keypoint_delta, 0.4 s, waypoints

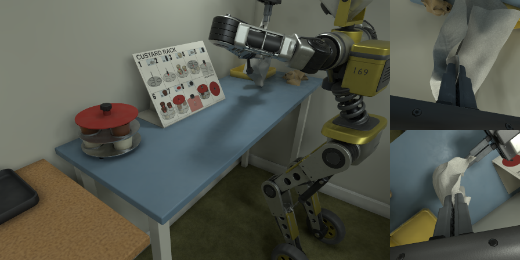R 341 106 1337, -8 97 -22, -86 -18 -47, 2. L 304 257 1268, 52 27 81, -84 0 54, 2. Base. Camera 463, 0 46 89, 100 0 0

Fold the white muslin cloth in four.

R512522515484493472481490480 L486461485499536486491536491 B500500500
